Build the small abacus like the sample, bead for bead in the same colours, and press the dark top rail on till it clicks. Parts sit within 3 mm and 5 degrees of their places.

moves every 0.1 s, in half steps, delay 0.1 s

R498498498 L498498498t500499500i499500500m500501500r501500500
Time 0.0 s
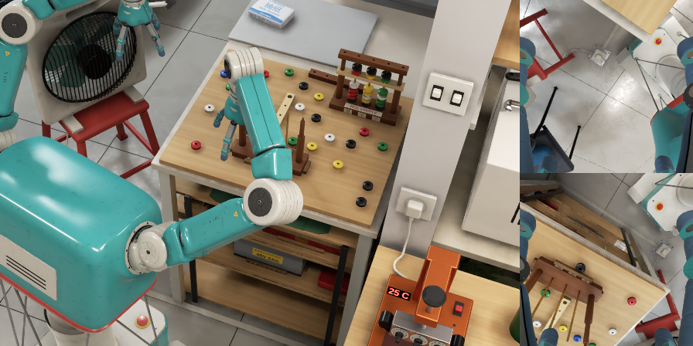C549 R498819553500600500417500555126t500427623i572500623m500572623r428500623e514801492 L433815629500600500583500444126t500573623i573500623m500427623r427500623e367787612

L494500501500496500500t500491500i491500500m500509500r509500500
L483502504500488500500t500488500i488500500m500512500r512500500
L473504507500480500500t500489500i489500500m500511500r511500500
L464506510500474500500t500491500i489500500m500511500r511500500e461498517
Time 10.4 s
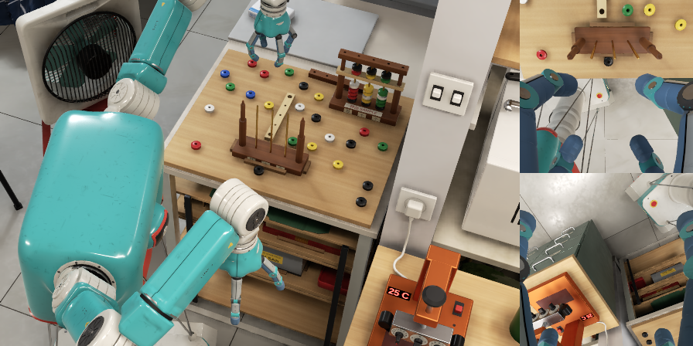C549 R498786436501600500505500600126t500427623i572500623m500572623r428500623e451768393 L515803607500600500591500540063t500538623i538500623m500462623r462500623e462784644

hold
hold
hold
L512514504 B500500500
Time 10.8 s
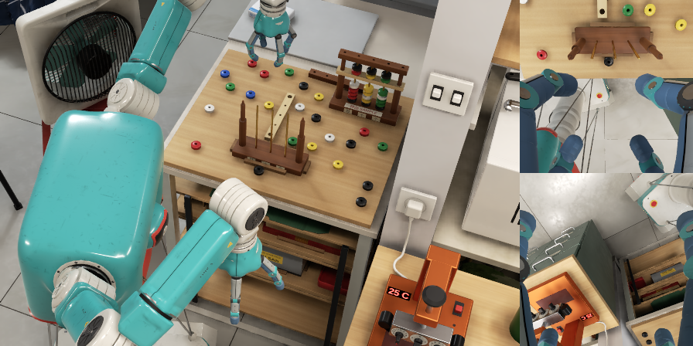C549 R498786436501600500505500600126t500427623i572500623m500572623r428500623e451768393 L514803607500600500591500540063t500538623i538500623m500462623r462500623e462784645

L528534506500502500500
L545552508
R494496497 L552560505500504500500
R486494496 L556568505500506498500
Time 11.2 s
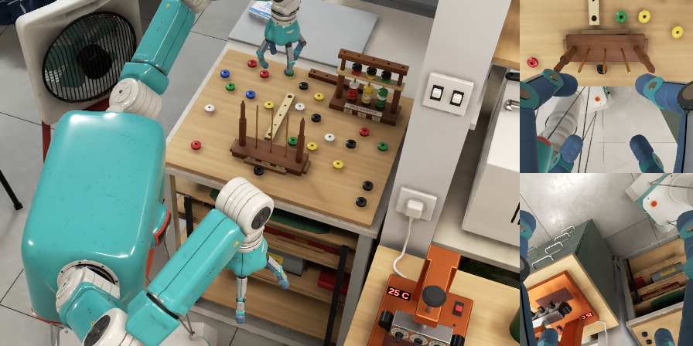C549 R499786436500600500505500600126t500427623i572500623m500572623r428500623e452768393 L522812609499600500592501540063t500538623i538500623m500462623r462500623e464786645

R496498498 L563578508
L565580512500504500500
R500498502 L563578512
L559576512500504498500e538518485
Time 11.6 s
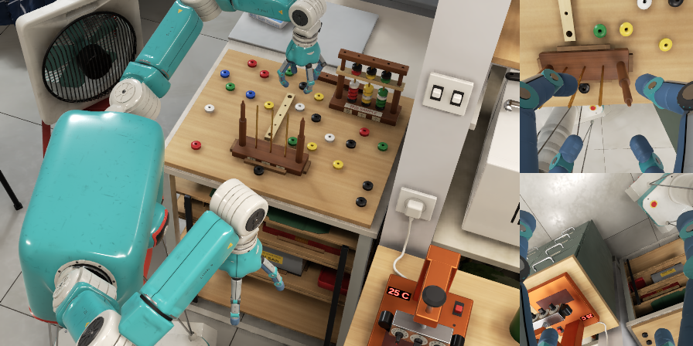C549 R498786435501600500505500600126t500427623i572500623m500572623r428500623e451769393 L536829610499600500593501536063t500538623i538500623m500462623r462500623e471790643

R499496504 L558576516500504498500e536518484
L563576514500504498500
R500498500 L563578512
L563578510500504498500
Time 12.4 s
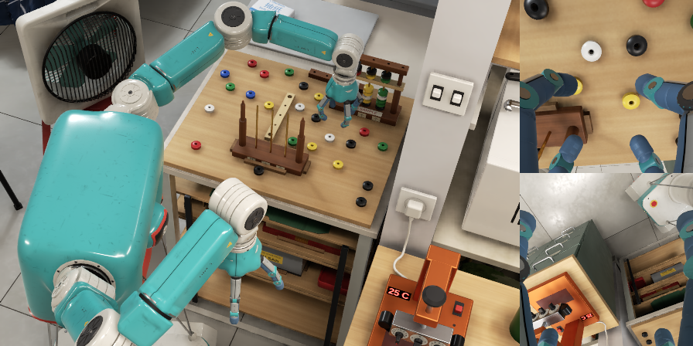C549 R498786436501600500505500600126t500427623i572500623m500572623r428500623e451768393 L564864615499600499595501531063t500538623i538500623m500462623r462500623e491803632

L546554506
L533540506502502498500
L524528505
L512512502
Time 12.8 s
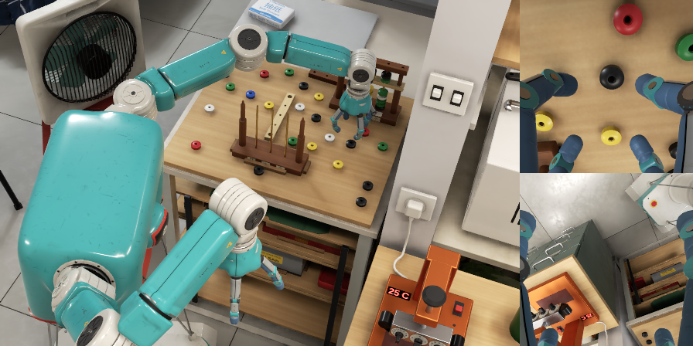C549 R498786436501600500505500600126t500427623i572500623m500572623r428500623e451768393 L573876617500600500596500529063t500538623i538500623m500462623r462500623e500813623

L502500500
hold
hold
L500514498t500496500i496500500m500504500r504500500
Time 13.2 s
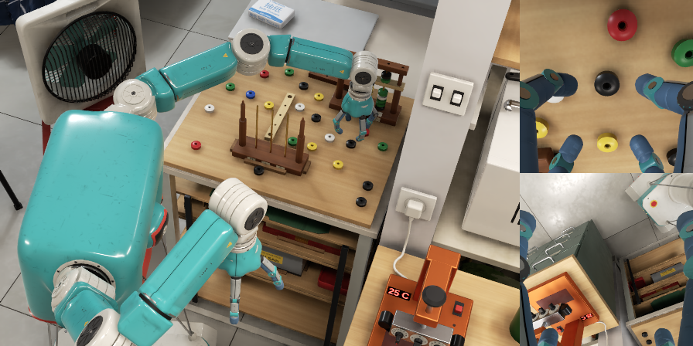C549 R498786436501600500505500600126t500427623i572500623m500572623r428500623e451768393 L574877617500600500596500529063t500538623i538500623m500462623r462500623e502815621

L498532498t500495500i495500500m500505500r505500500
L498544498
L498544498t500490497i485500496m500515496r515500496
L498538498t500499500i499500500m500501500r501500500
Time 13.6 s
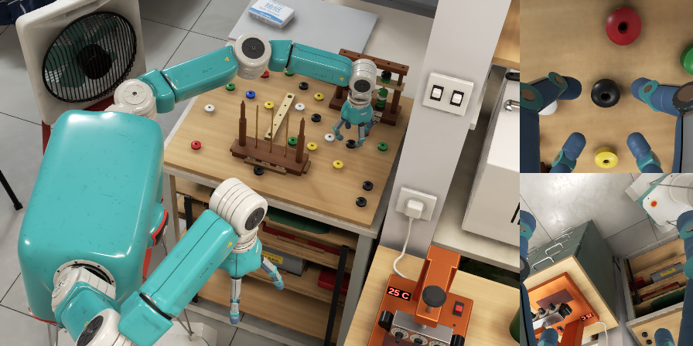C549 R498786436501600500505500600126t500427623i572500623m500572623r428500623e451768393 L574885616500600500596500529054t500533623i533500623m500467623r467500623e502818621

L498528498
L498514500498502500500
hold
hold
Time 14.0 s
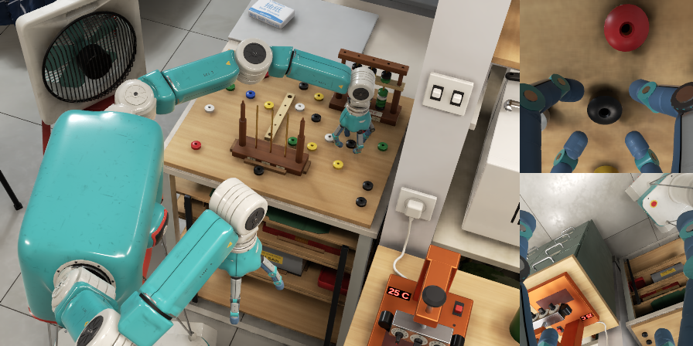C549 R498786436501600500505500600126t500427623i572500623m500572623r428500623e451768393 L574890616500600499596500528051t500532623i532500623m500468623r468500623e503822621

hold
L498498500
L498500500502498500500
L498502500
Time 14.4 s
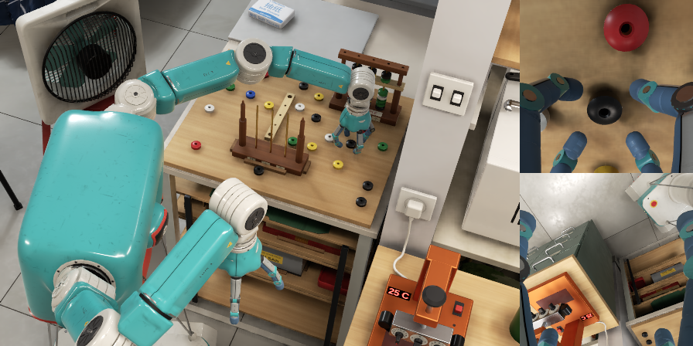C549 R498786436501600500505500600126t500427623i572500623m500572623r428500623e451768393 L574890616500600500596500528052t500533623i533500623m500467623r467500623e503822621

L498502500
L498502500
L498502500
L498502500
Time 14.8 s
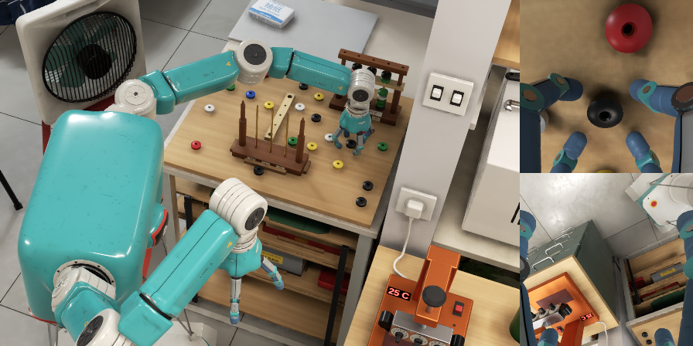C549 R498786436501600500505500600126t500427623i572500623m500572623r428500623e451768393 L574891616500600500596500529052t500533623i533500623m500467623r467500623e503822620

L500504500
L500504500
L498502500
L498496500
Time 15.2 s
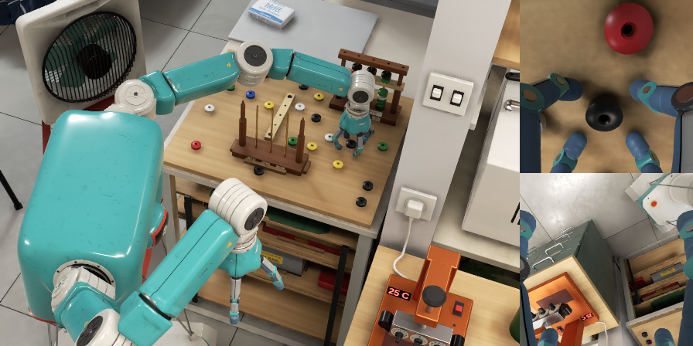C549 R497786436501600500505500600126t500427623i572500623m500572623r428500623e451768393 L574892616500600500596500529052t500533623i533500623m500467623r468500623e503823620

hold
Lr499500501
hold
hold
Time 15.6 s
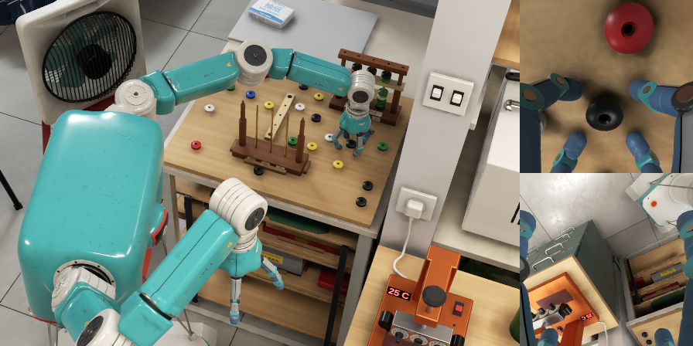C549 R498786436501600500505500600126t500427623i572500623m500572623r428500623e451768393 L574892616500600500596500529052t500533623i533500623m500467623r467500623e503823620

hold
L498496502t500495500i496500500m500504500r505500500
L498494502
L500494502500500498500i495500500m500505500r506500500
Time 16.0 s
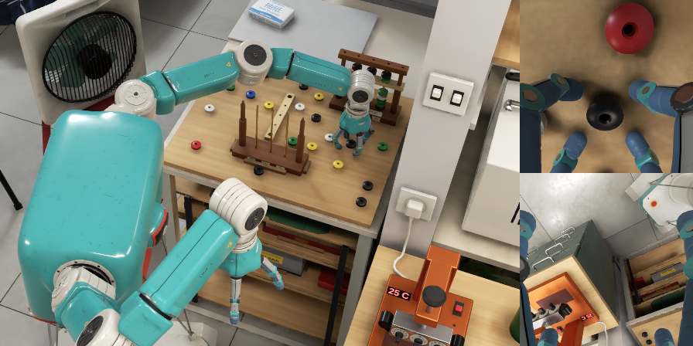C549 R498786436501600500505500600126t500427623i572500623m500572623r428500623e451768393 L574892616500600500596500529049t500531623i531500623m500469623r469500623e503823620

L500496500t500495500i496500500m500504500r506500500
L498500500t500495500i496500500m500504500r505500500
L498502500i496500500m500504500r506500500
Lt500495500i496500500m500504500r506500500
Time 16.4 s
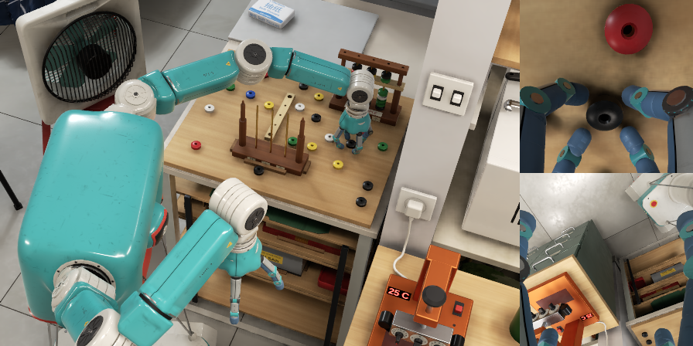C549 R498786436501600500505500600126t500427623i572500623m500572623r428500623e451768393 L574892616501600500596499529038t500525623i527500623m500473623r475500623e503822621

Lt500495500i496500500m500504500r506500500
Li496500500m500504500r506500499
Lt500495500i496500500m500504500r507500499
Lt500495500i496500500m500504500r507500499
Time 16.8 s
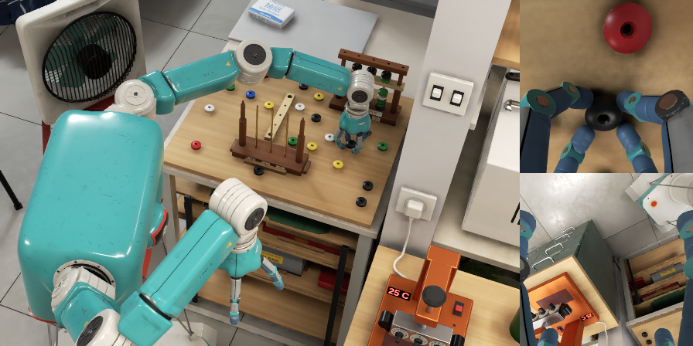C549 R498786436501600500505500600126t500427623i572500623m500572623r428500623e451768393 L574892616501600500596499529029t500519623i522500623m500478623r479500624e503823621

L498498502i495500500m500505500
L496488501i495500500m500505500r506500500
L494476501i499500499m500501499r502500499
L490458499t500495498i494500497m500506497r506500497
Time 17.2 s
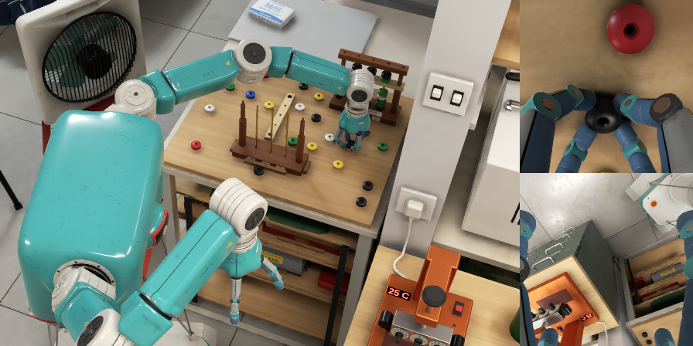C549 R498786436501600500505500600126t500427623i572500623m500572623r428500623e451768393 L574891616501600500596499529024t500517624i520500624m500480624r483500624e502822621

L482444496t500493497i491500496m500509496r509500495
L468430496500498500500
L454422494
L446418493500498500500
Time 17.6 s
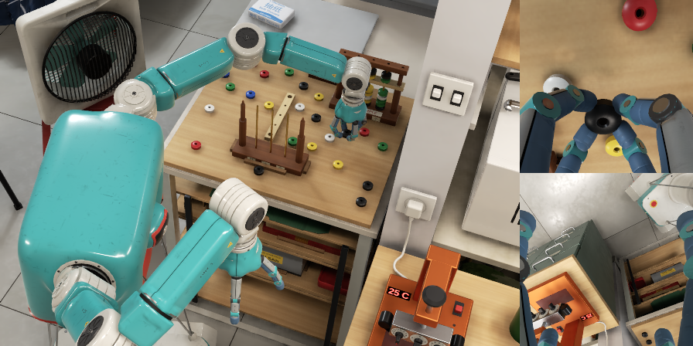C549 R498786436501600500505500600126t500427623i572500623m500572623r428500623e451768393 L569879616501600501596499530022t500516623i519500623m500481623r484500623e499815626

L441418490498496502500
L439420492498496502500
L439420492500496500500
L439420492500496500500
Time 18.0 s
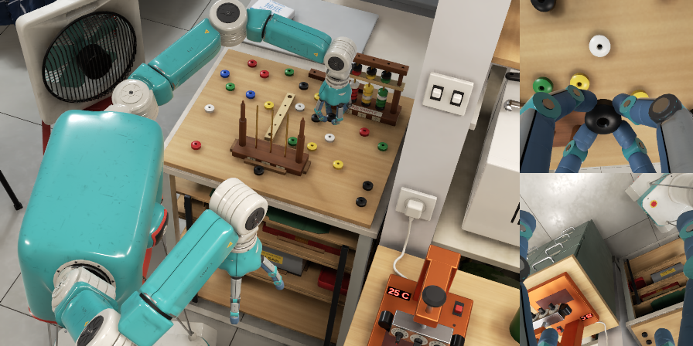C549 R498786436501600500505500600126t500427623i572500623m500572623r428500623e451768393 L556862614501600500595499532022t500516623i519500623m500481623r484500623e488804636

L437422492
L433428491500496502500
L427434491500496502500
L419444490500496502500
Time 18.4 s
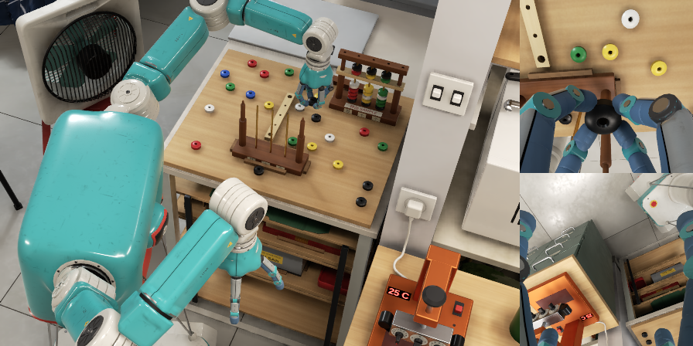C549 R498786436501600500505500600126t500427623i572500623m500572623r428500623e451768393 L542846612501600501594499535022t500516623i519500623m500481623r484500623e477797642

L413454489500496500500
L409468488500494500500e436490528
L407478486498494502500e436494526
L415490487498496502500
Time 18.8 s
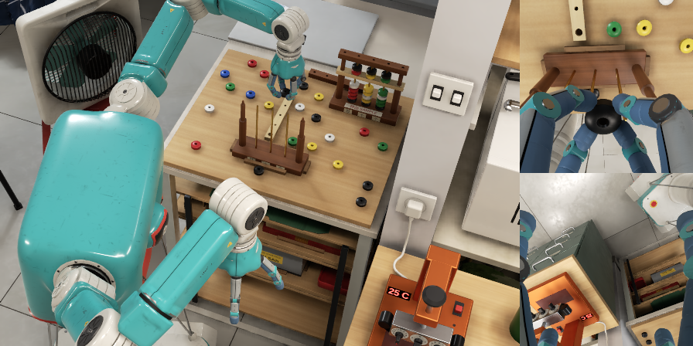C549 R498786436501600500505500600126t500427623i572500623m500572623r428500623e451768393 L523837610501600501592499538022t500516623i519500623m500481623r484500623e464794649

L429498491500496502500
L446504493
L464502495500498500500
L480500497
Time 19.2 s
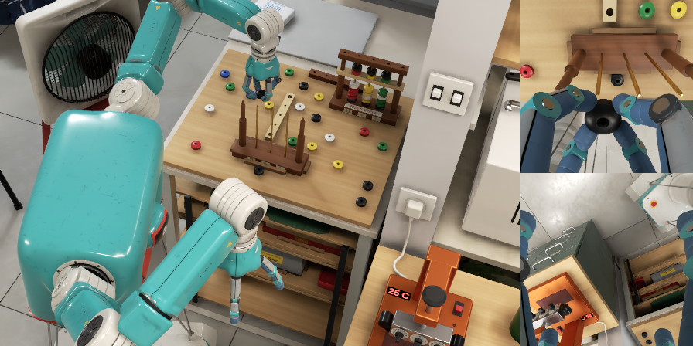C549 R498786436501600500505500600126t500427623i572500623m500572623r428500623e451768393 L510838608500600500591500540022t500516623i519500623m500481623r484500623e454795653

hold
hold
hold
hold
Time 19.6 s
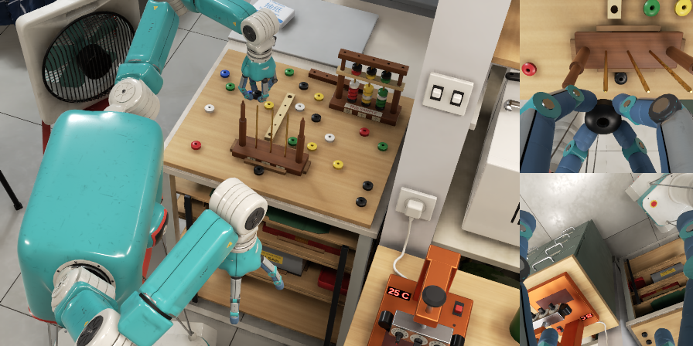C549 R498786436501600500505500600126t500427623i572500623m500572623r428500623e451768393 L508838608501600500591499541022t500516623i519500623m500481623r484500623e452795653

L502516502
L504532502
L502532502t500494497m501508497r507500497
L500524502
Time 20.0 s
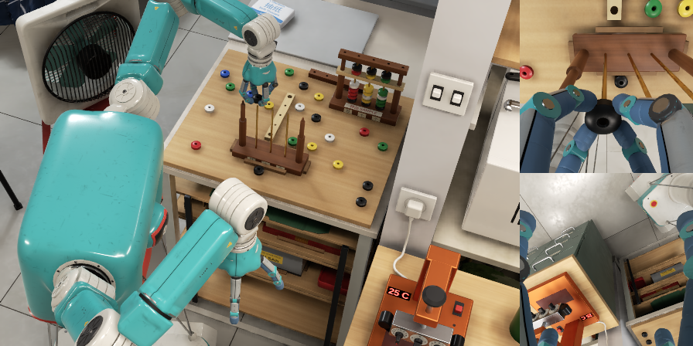C549 R498786436501600500505500600126t500427623i572500623m500572623r428500623e451768393 L509842608500600500591500541022t500516623i519500623m500481623r484500623e452796654

L498518502
L498518500
L498526500
L498536500
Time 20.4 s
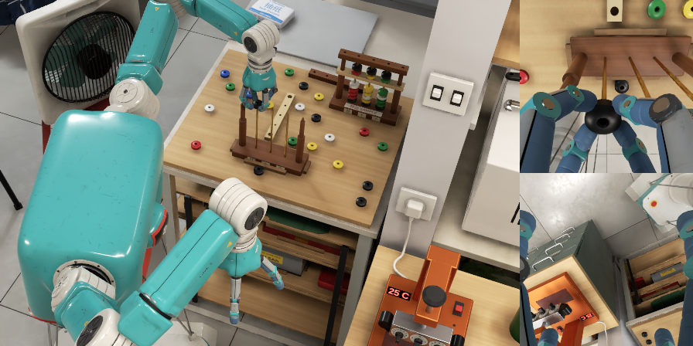C549 R498786436501600500505500600126t500427623i572500623m500572623r428500623e451768393 L509847608500600500591499541022t500515623i519500623m500480623r484500623e452797654

L498558500
L498576500
L498572500
L500556500
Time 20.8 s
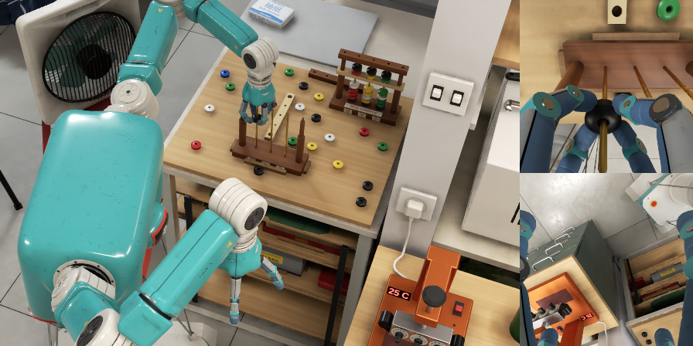C549 R498786436501600500505500600126t500427623i572500623m500572623r428500623e451768393 L509861608500600500591500541022t500515623i519500623m500480623r484500623e452799655

L498530500
L498508500
hold
hold
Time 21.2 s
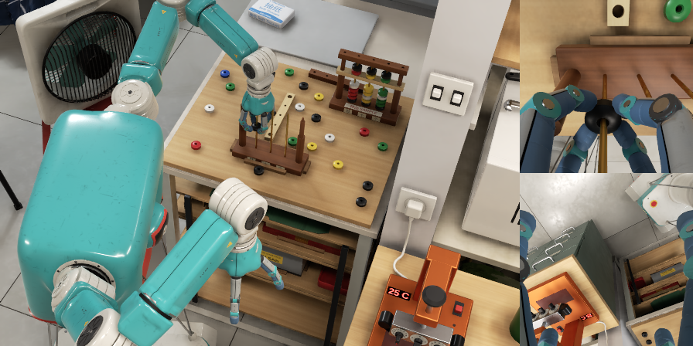C549 R498786436501600500505500600126t500427623i572500623m500572623r428500623e451768393 L509867608500600500591499541022t500515623i519500623m500480623r484500623e454800655

Lt500497498i496500498m500504498r504500498
Lt500499500i499500500m500501500r501500500
Lt500502500i502500500m500498500r499500500
Lt500503500i503500500m500497500r497500500
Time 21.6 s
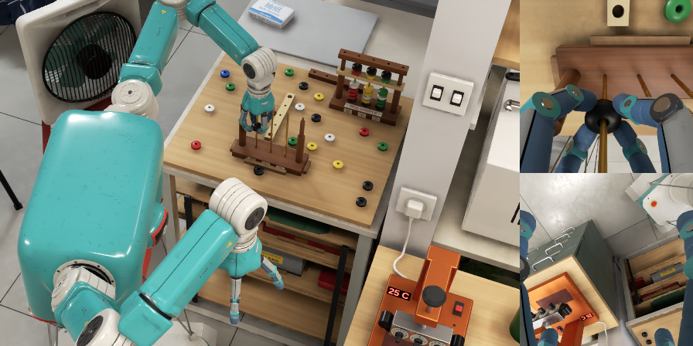C549 R498786436501600500505500600126t500427623i572500623m500572623r428500623e451768393 L509867608500600500591500541023t500516623i520500623m500480623r483500623e454800655

Lt500504500i504500500m500496500r496500500
Lt500509500i508500500m500492500r491500500
Lt500516500i515500500m500485500r484500500
Lt500517500i515500500m500485500r483500500
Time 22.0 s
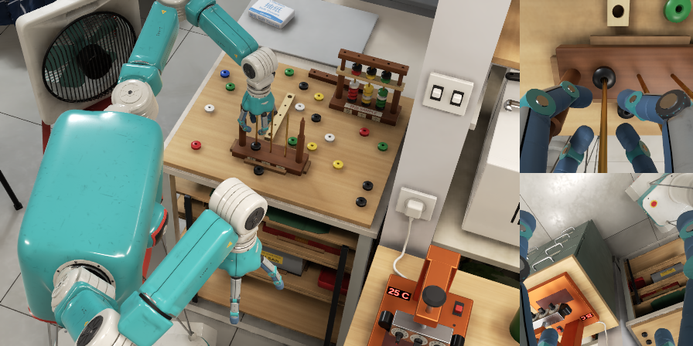C549 R498786436501600500505500600126t500427623i572500623m500572623r428500623e451768393 L509867608500600500591499541035t500523623i525500623m500474623r478500623e454800655

Li510500500m500490500
hold
hold
hold
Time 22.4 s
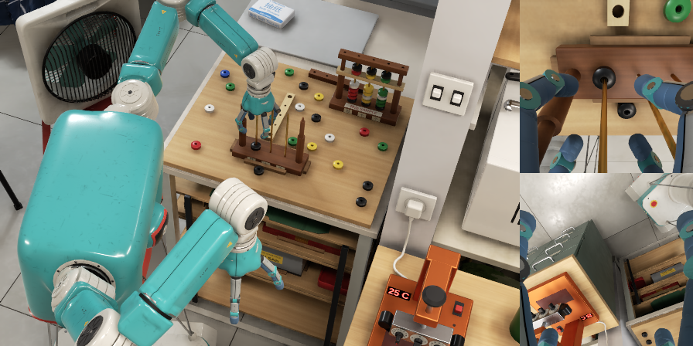C549 R498786436501600500505500600126t500427623i572500623m500572623r428500623e451768393 L509867608500600500591499541062t500537623i537500623m500463623r463500623e454800655

hold
hold
hold
hold
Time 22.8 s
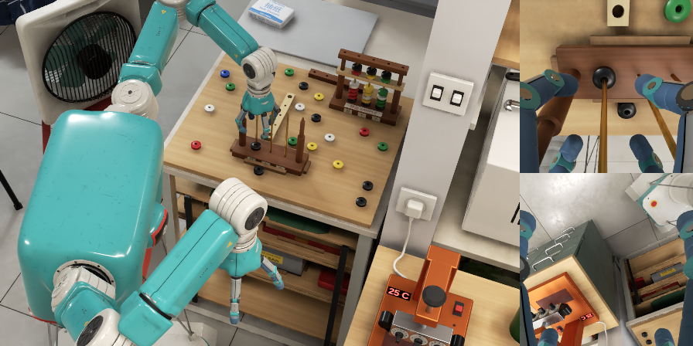C549 R498786436501600500505500600126t500427623i572500623m500572623r428500623e451768393 L509867608500600500591499541062t500538623i537500623m500462623r463500623e454800655

L500490500
L500478500
L500460500
L498442502
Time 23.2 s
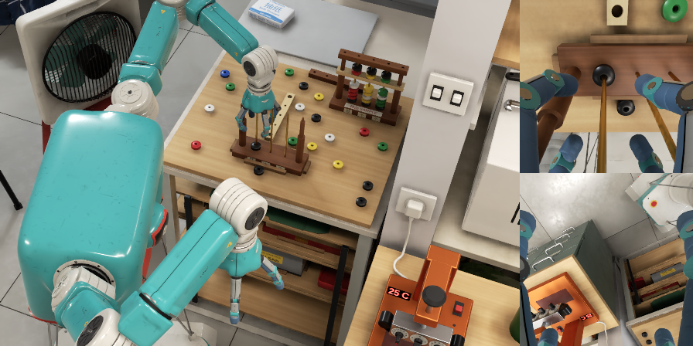C549 R498786436501600500505500600126t500427623i572500623m500572623r428500623e451768393 L509864608500600500591500541062t500538623i537500623m500462623r463500623e453800655

L498422502
L500404502
L500402518500502500500
L498414546500506500500
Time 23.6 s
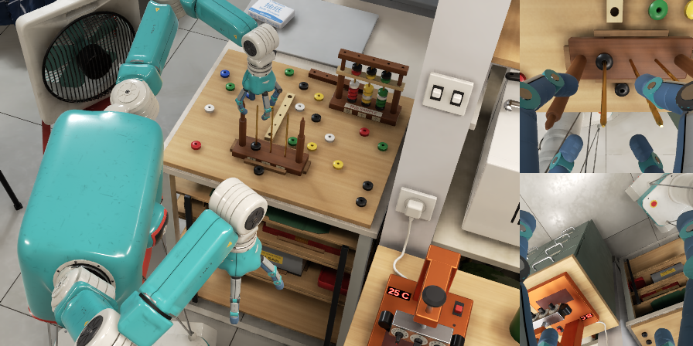C549 R498786436501600500505500600126t500427623i572500623m500572623r428500623e451768393 L509847609501600500591499541062t500538623i537500623m500462623r463500623e452798654

L495442574500510502500
L494476592500512502500
L495508598500512500500
L494532598500512500500
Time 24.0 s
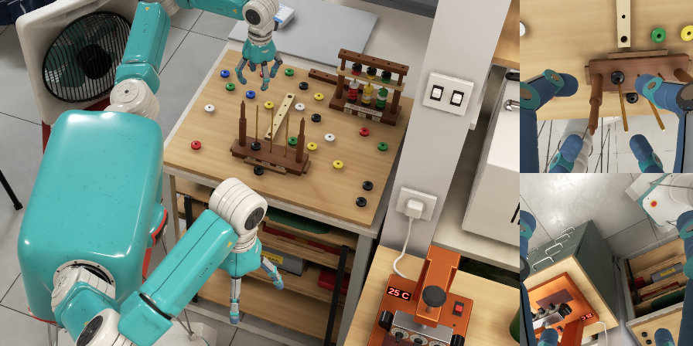C549 R498786436501600500505500600126t500427623i572500623m500572623r428500623e451768393 L508837626500600500594500534062t500538623i537500623m500462623r463500623e445798656

L494544596502512500500
L494548594502512500500e469516506
L496550594500512498500e475516505
L496548594500512498500e481512504
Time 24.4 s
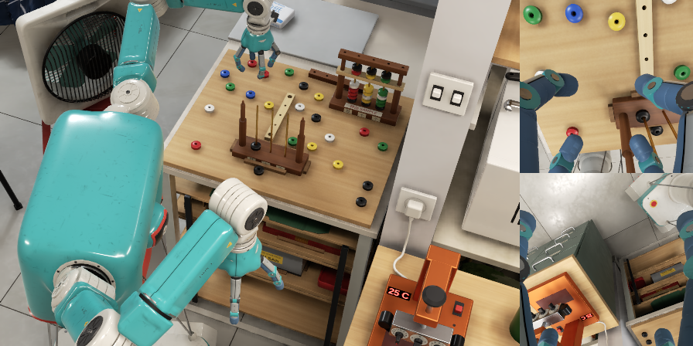C549 R498786436501600500505500600126t500427623i572500623m500572623r428500623e451768393 L507847646500600500597500525062t500538623i537500623m500462623r463500623e436801657

L494548594500512500500
L494548592500512500500
L494548594502512500500
L494548594502512500500
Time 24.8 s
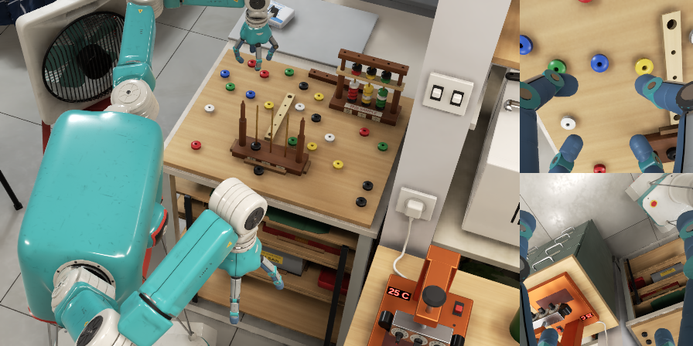C549 R498786436501600500505500600126t500427623i572500623m500572623r428500623e451768393 L507858667500600499599500517062t500538623i537500623m500462623r463500623e434802658

L496548592500512498500
L496548594500512498500
L495544588502510500500
L494538576502508500500
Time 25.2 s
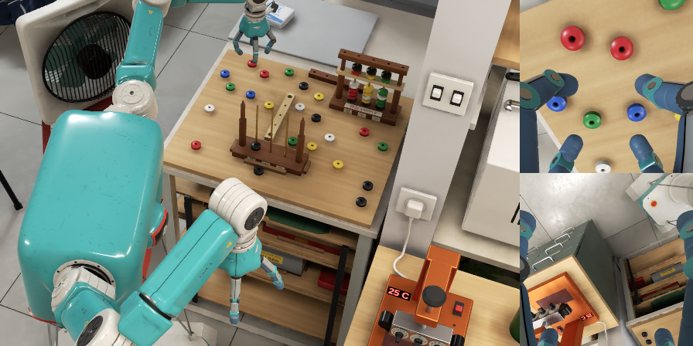C549 R498786436501600500505500600126t500427623i572500623m500572623r428500623e451768393 L506869687500600500600500508062t500538623i537500623m500462623r463500623e439803658

L497528558500508498500
L498520544500506498500
L498510528502504500500
hold
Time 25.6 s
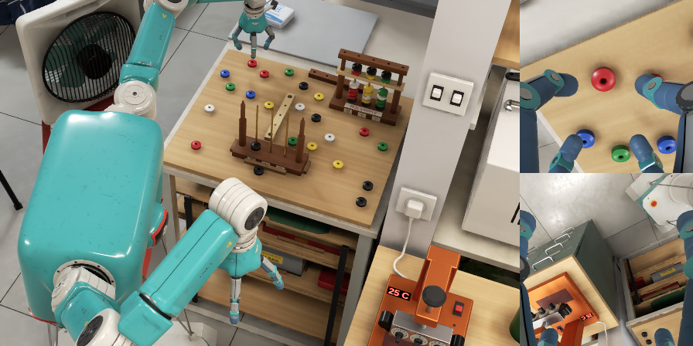C549 R498786436501600500505500600126t500427623i572500623m500572623r428500623e451768393 L505876699500600500600500504062t500538623i537500623m500462623r463500623e448805657

hold
L498498500
hold
L500508498t500495500i495500500m500505500r505500500
L500524498
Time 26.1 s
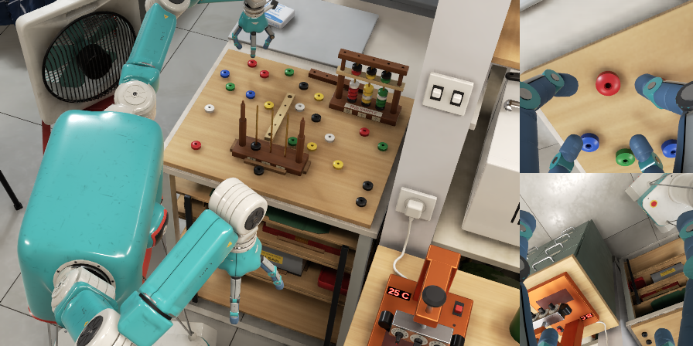C549 R498786436501600500505500600126t500427623i572500623m500572623r428500623e451768393 L505876700500600500600500503062t500538623i537500623m500462623r463500623e449805657

L498540498498500498500t500494500i495500500m500505500r505500500
L498548498t500494500i495500500m500506500r506500500
L498546498500500500500t500494500i495500500m500506500r505500500
L500540500t500494500i495500500m500506500r505500500
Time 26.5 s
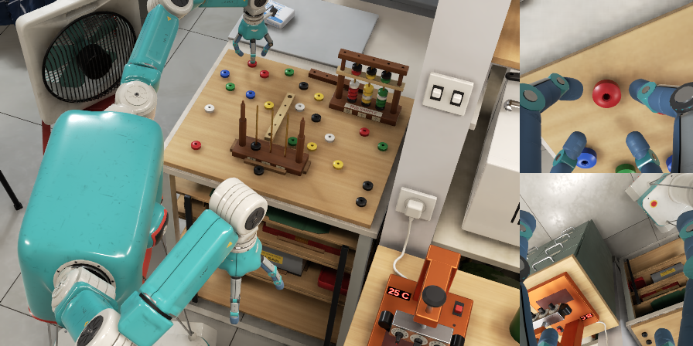C549 R498786436501600500505500600126t500427623i572500623m500572623r428500623e451768393 L505884699501600500600499503051t500531623i532500623m500468623r468500623e451807657

L500530500t500494500i495500500m500506500r506500500
L498518500t500494500i495500500m500506500r506500500
L498508502t500494500i495500500m500506500r506500500e508498497
L498502500t500494500i494500500m500506500r506500500
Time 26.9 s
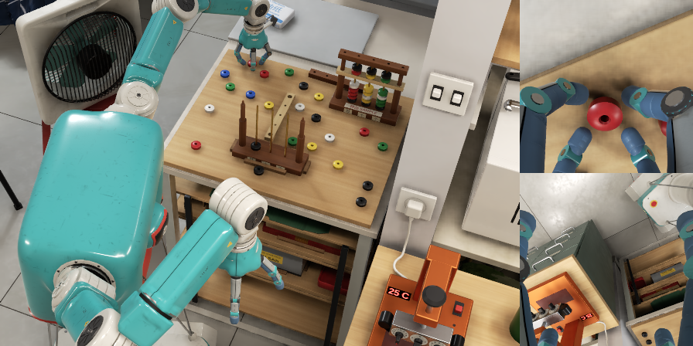C549 R498786436501600500505500600126t500427623i572500623m500572623r428500623e451768393 L506891699500600500600500503036t500524623i527500623m500474623r474500623e453809657

L500500498t500494500i494500500m500506500r506500500
L498500500t500494500i494500500m500506500r506500500
Lt500494500i494500500m500506500r506500500
Lt500500499i494500499m500501499r506500499
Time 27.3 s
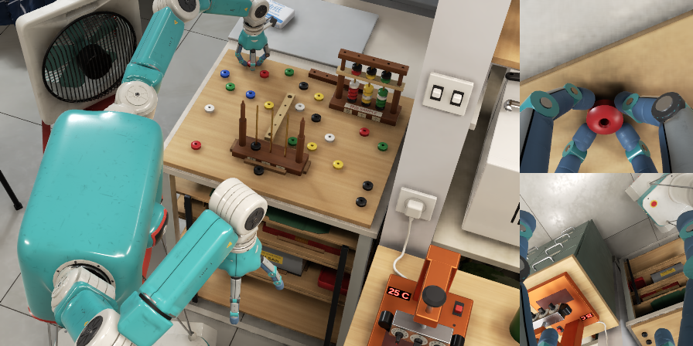C549 R497786436501600500505500600126t500427623i572500623m500572623r428500623e451768393 L505892699500600500600500503025t500518624i521500623m500480624r481500624e454809657

Lt500497498i497500498m500505498r503500498
Lt500493496i492500496m500510495r508500496
L500494500t500492497i491500496m500512496r509500496
L501484496r509500496
